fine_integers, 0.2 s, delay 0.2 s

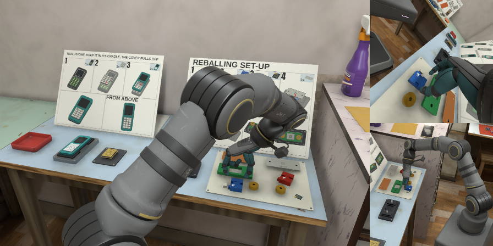R 477 -40 37, 0 0 -100, -29 96 0, 24, tips 13 14 105, 13 65 106, 5 36 63. Base. Camera -111 -244 504, 75 47 -46, 53 -85 -1
47675,-3988,3690,-4556,31041,-40,2393,1258,1403,10456,1298,6469,10562,527,3643,6271,0,0,0

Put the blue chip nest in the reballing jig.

47437,-4167,1681,-4566,31105,44,2449,1209,1362,10479,1294,6490,10564,525,3585,6230,3,6,0
